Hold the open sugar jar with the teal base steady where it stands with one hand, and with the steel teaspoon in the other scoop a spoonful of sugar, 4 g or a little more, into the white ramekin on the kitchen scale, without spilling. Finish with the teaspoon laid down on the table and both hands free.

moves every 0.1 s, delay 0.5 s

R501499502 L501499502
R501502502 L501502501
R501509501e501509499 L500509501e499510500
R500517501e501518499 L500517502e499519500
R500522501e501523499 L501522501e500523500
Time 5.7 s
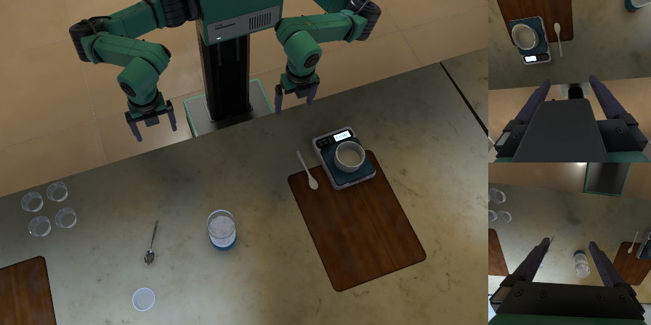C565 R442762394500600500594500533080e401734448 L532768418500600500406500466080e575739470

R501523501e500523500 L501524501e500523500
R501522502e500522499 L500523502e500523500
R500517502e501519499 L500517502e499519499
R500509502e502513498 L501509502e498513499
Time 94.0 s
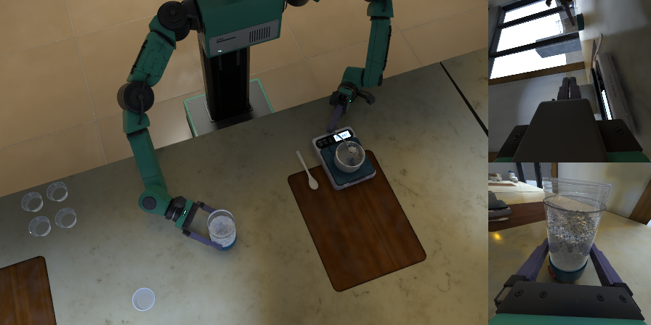C565 R486826346590524463462500408074e421779434 L565819427456494410507599489002e602771531

L499500500
hold
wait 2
L500499501501499502500
L500498500502499505500
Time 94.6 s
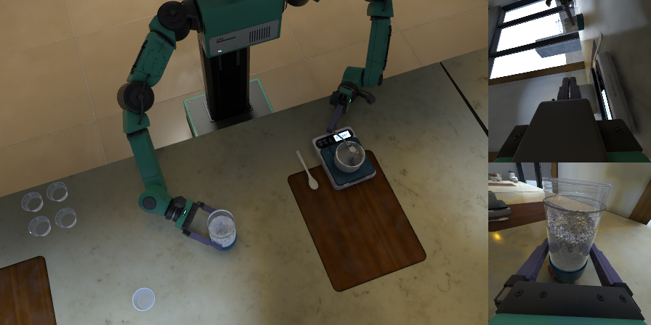C565 R486826346590524463462500408074e421779434 L565819427456494410508599489002e602771531

L500497500503500508500
L499495500504500511500
L499494499505500514500
L500493499505499516500
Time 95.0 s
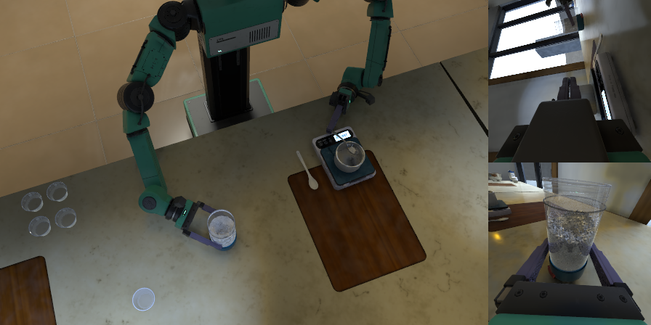C565 R486826346590524463462500408074e421779434 L565819427457494410507599490002e602771530

L500493499504498517500
L500492499503498518500
L500491498502497518500
L500491498502496518500
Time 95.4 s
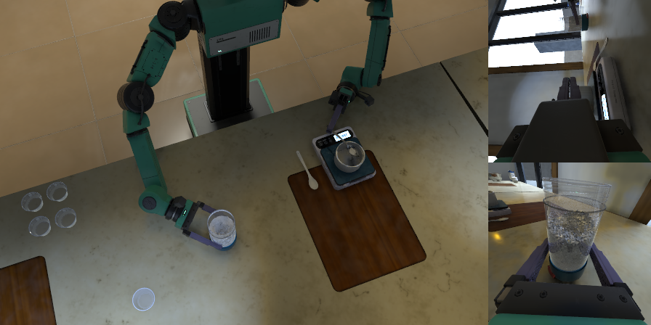C565 R486826346590524463462500408074e421779434 L565818427458493409493600496002e602771531

L501491498502496517500
L501491497502495517500
L502491497502494517500
L503490496502493516500
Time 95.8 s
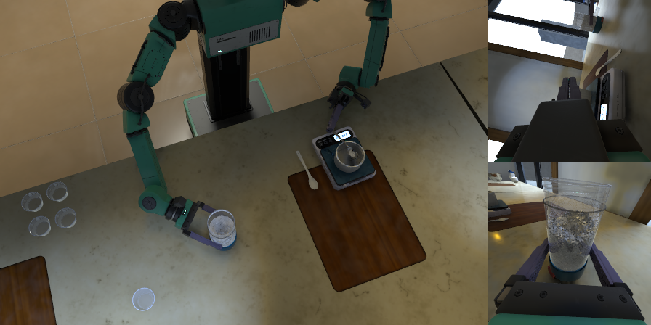C565 R486826346590524463462500408074e421779434 L565815426463488408467594501002e602771530

L504491495502491516500
L504491495503491516500
L504491495503491515500
L504491495503490515500
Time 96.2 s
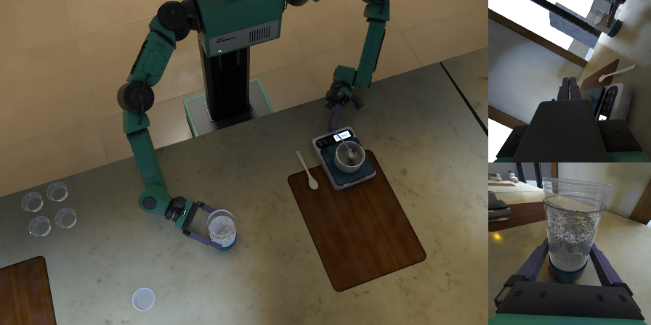C565 R486826346590524463462500408074e421779434 L565811424474483405444583501002e602772530

L504492495503490515500
L504492495503490515500e500503492
L504492495503490515500e500503491
L505492495503490515500e500504493
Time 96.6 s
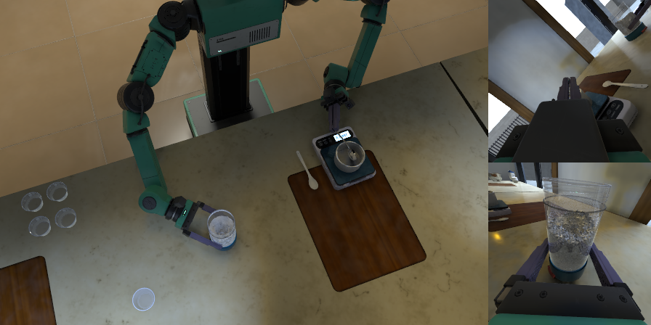C565 R486826346590524463462500408074e421779434 L567808422488483402427568497002e602773529

L504491495503490515500e500504491
L504492495503491515500
L504493496503492513500
L503494498502493511500
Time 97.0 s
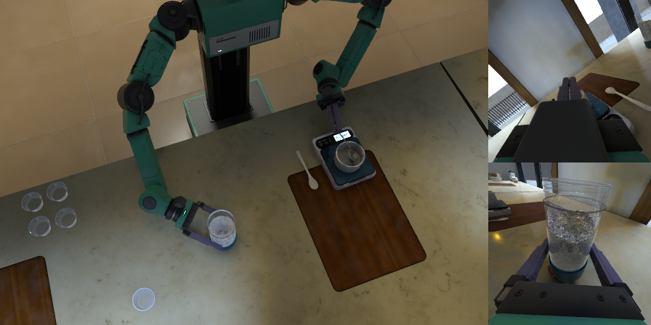C565 R486826346590524463462500408074e421779434 L569804419508488401413548487002e602775528

L501496499501494508500
L500498499501497505500
L501498501500500501500
L500498502499502497500
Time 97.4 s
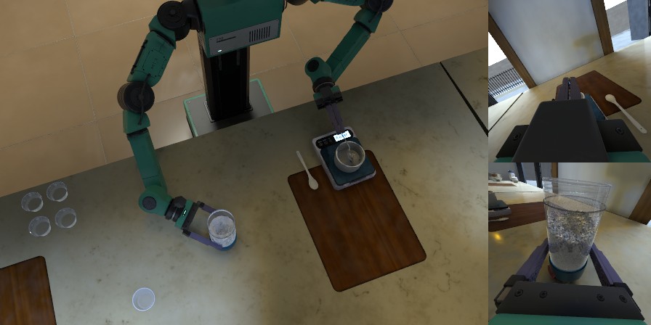C565 R486826346590524463462500408074e421779434 L571801416524497403407528477002e602776524

L499498504498504494500
L498498505498506491500
L497497506497508488500
L497497507496509486500
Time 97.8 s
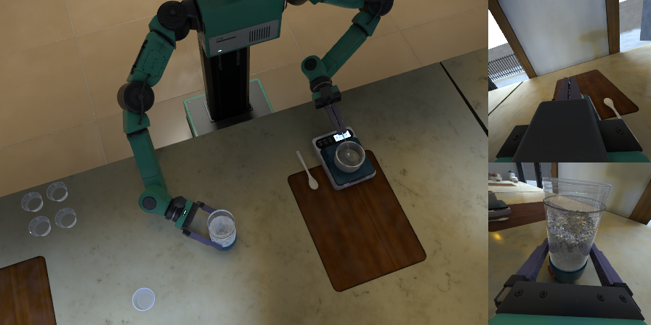C565 R486826346590524463462500408074e421779434 L571800415530502405406519471002e602777522

L496497507496510486500
L495497507496510486500
L496497507496510485500
L496498508496510485500
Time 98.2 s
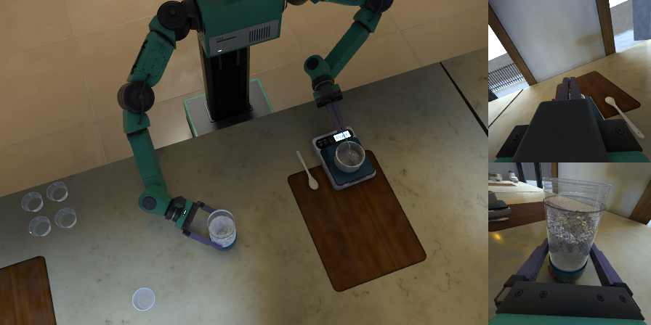C565 R486826346590524463462500408074e421779434 L571799416523496403407529477002e602776524

L496498508496510486500
L496498507497510486500
L497499507497509487500
L497499506497507490500
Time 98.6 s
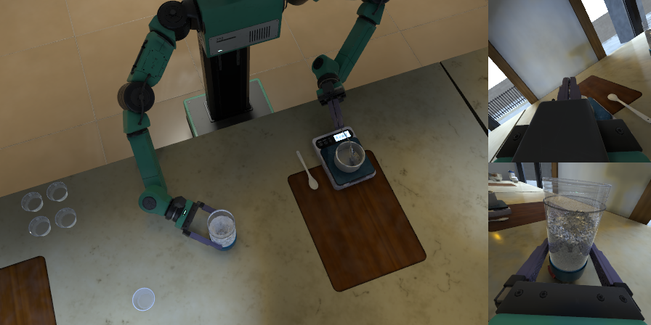C565 R486826346590524463462500408074e421779434 L569798419507487401413547487002e602773530

L498499504498505493500
L499499503499503495500
hold
hold
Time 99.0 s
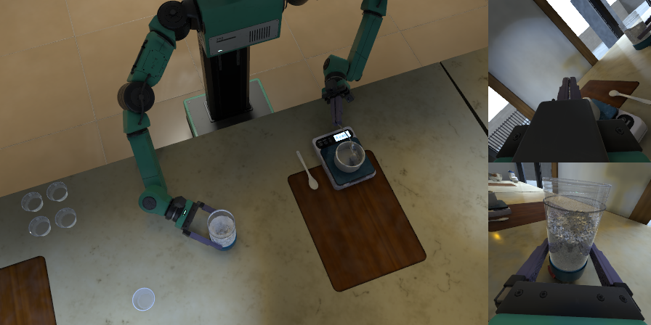C565 R486826346590524463462500408074e421779434 L567797422489482402424565497002e602769534

hold
L496500501500501498500
L493501500501502496500
L488503498502504493500
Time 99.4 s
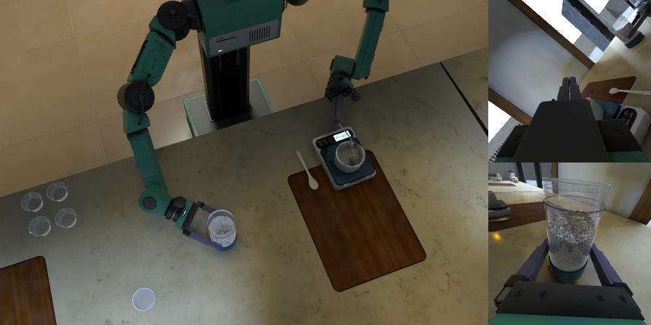C565 R486826346590524463462500408074e421779434 L566798424481481404431572500002e601768536

L483505497503505490500
L478507497504506487500
L475508497504507485500
L474509496505508484500
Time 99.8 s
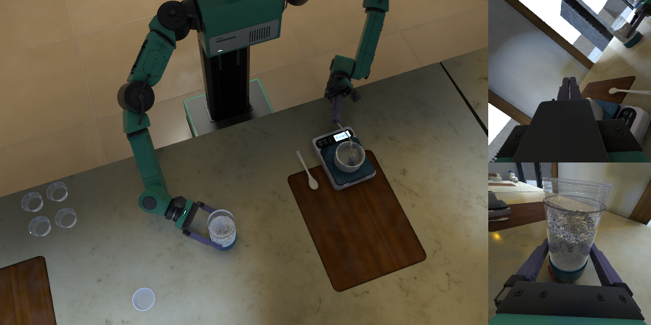C565 R486826346590524463462500408074e421779434 L565798424480482404432573501002e601768536

L474509496505508484500
L475509496505508483500
L475510496505508483500
L475509497505508484500
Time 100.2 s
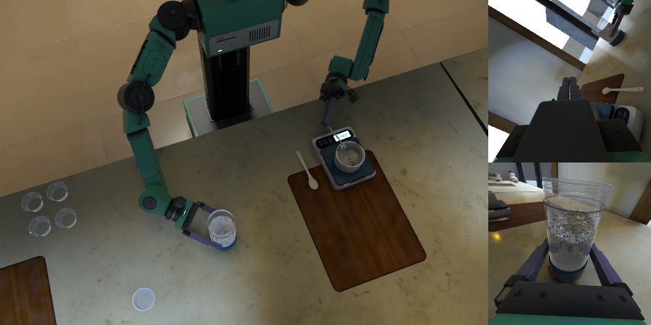C565 R486826346590524463462500408074e421779434 L557801422470491405445583509002e602768535

L475509497505507484500
L475510496505507484500
L474510497505508484500
L475509497504508484500e498509480
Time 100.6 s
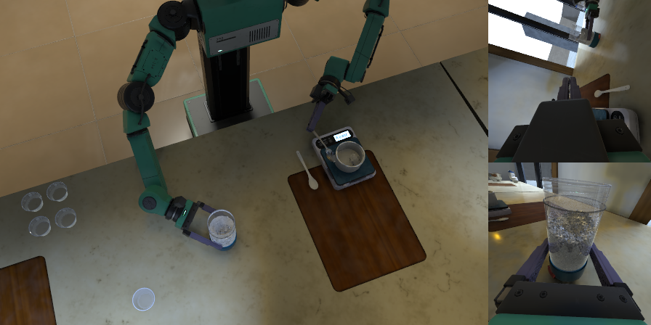C565 R486826346590524463462500408074e421779434 L546805420458506409469593521002e602769531

L475510497504508484500e498514480
L476510498505508484500e496512476
L476509497505507484500e496507472
L476509497504507484500
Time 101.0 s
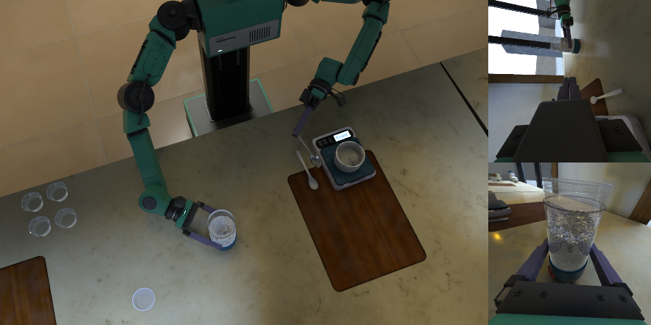C565 R486826346590524463462500408074e421779434 L535810418452524415495595530002e603770525

L477509497505507484500
L478509497505507484500
L478509497505507484500
L478509497505508484500
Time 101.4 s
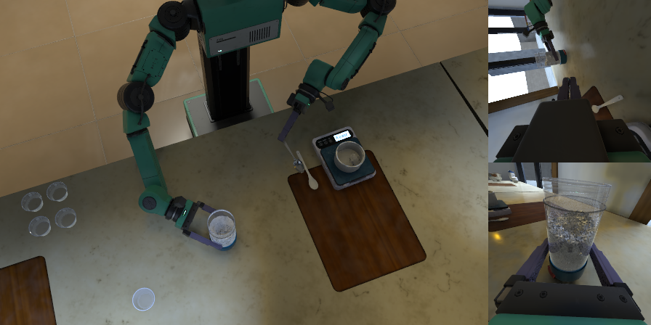C565 R486826346590524463462500408074e421779434 L525814416450541424522591535002e602774516

L478509497504508484500
L479509498504507484500
L481510498504506485500
L484513498503506488500
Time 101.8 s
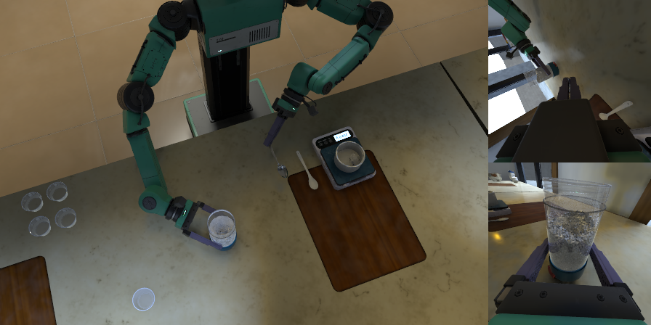C565 R486826346590524463462500408074e421779434 L514819414454558433547580537002e598776501

L487516499502505491500e482497480
L492520500502503494500e488502488
L497521501501501497500e491507494
L499518501
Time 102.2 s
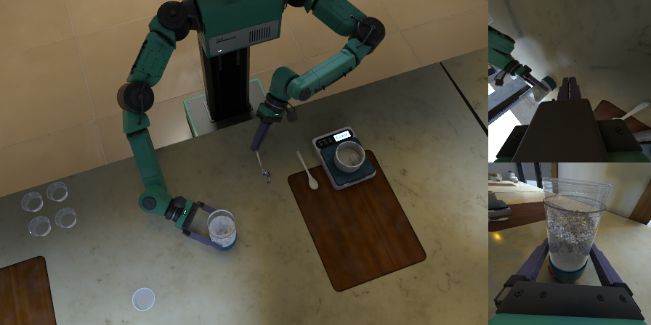C565 R486826346590524463462500408074e421779434 L505823412463573442569563536002e590776486

L500514501
L501508501
L501504501
hold
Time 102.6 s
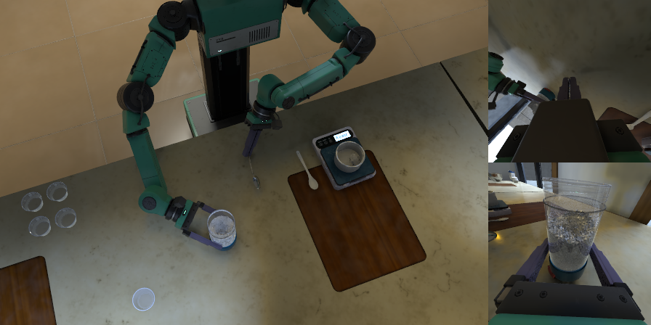C565 R486826346590524463462500408074e421779434 L500831411469579447578553533002e582775477

hold
hold
hold
hold
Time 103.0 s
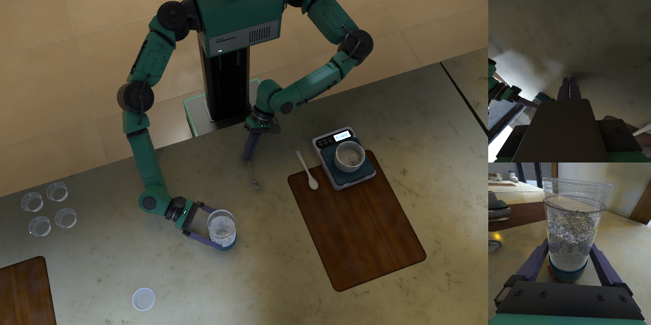C565 R486826346590524463462500408074e421779434 L500837411469579447578553533002e581778476

hold
L501499502
hold
hold
hold
R500499502500500500514 L500499501500500500514
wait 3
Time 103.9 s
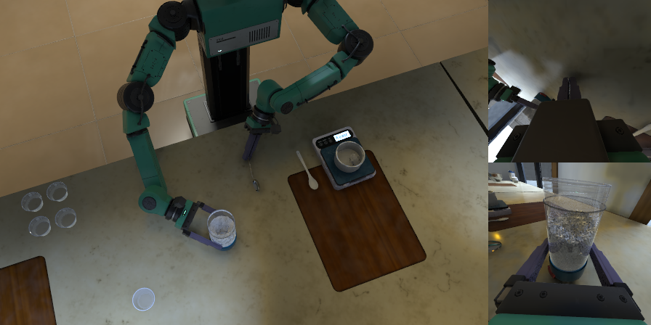C565 R486826346590524463462500408074e421779434 L500837412469579447578553533002e582778477

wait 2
R500498501 L501499501500500500492
R498497501 L501498502
R493496504 L502495504
R487494507 L503492506499500500508
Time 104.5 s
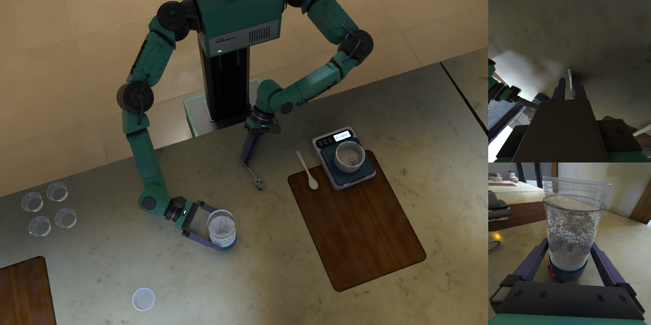C565 R486826346590524463462500408080e421779434 L500837412469579447578553533016e581778477

R481492510 L504487507499500500515
R475492512 L504481508
R472490513 L505474508500500500522
R472488514 L505468509
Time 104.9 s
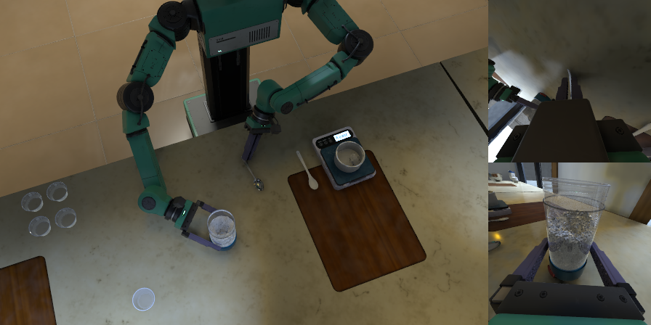C565 R485826346590524463462500408080e420779434 L500837412469579447578553533006e582778477

R474486513 L505466508500500500507
R477486511 L504468507
R483488509 L503474506501500500503e503487501
R489490506 L502481504e502488500
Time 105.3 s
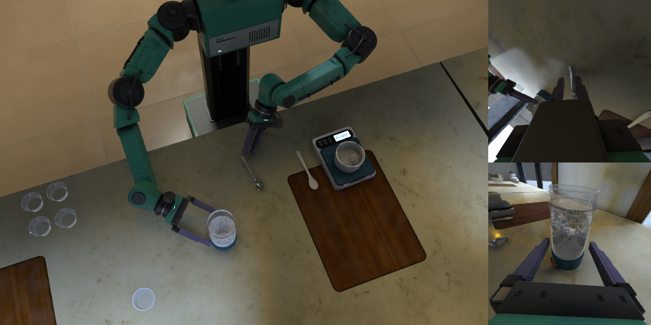C565 R477824349590524463461500408080e413776437 L502831414469578446578553533021e584776478

R493494504 L501489502500500500500
hold
L501498501
hold
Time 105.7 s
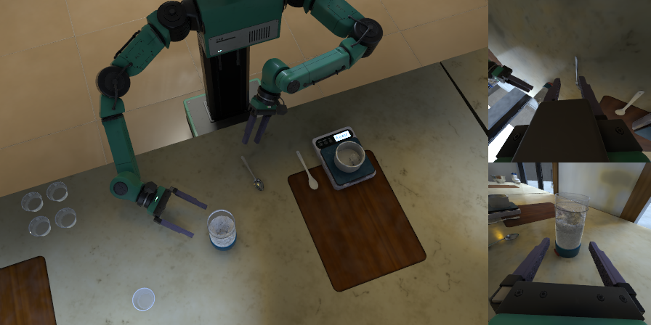C565 R465818354589524463461500408080e405772443 L503818417469579446578553533037e587770480

R501498501
hold
hold
hold
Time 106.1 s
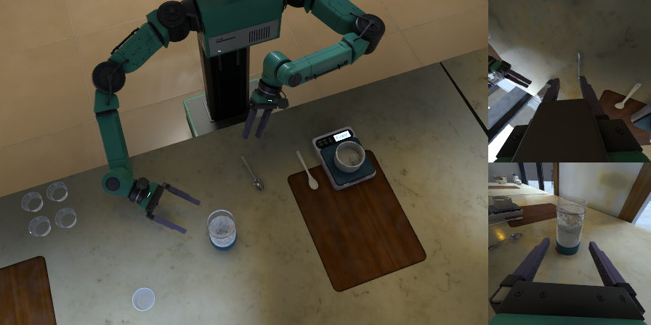C565 R462816355590524463462500408080e402771445 L504812418470579447578553533040e588767480

hold
hold
hold
hold
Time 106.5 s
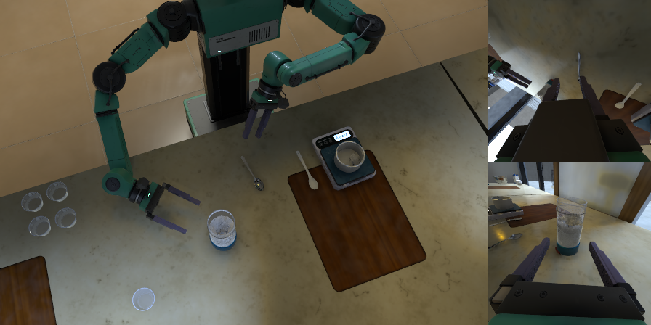C565 R462816355590524463462500408080e402771445 L504812418469579447578553533040e588767480

hold
hold
hold
hold
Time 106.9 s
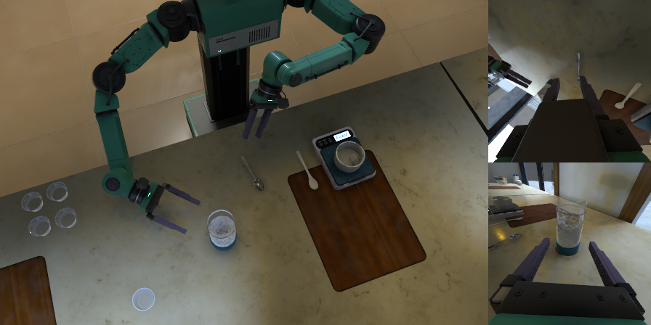C565 R462816355590524463462500408080e402771445 L504812418469579447578553533040e588767480

done
